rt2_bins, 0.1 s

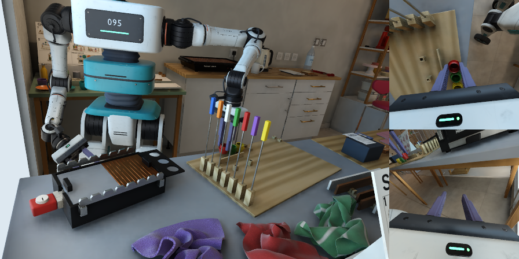R 298 -33 676, 42 82 -39, 71 -56 -43, 50. L 248 445 815, 0 0 -100, -82 -57 0, 34. Base. Camera 1137 244 1241, -92 8 -38, 4 99 11

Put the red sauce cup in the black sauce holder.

0 128 128 128 128 128 128 155 130 121 143 124 129 118 195 128 128 128
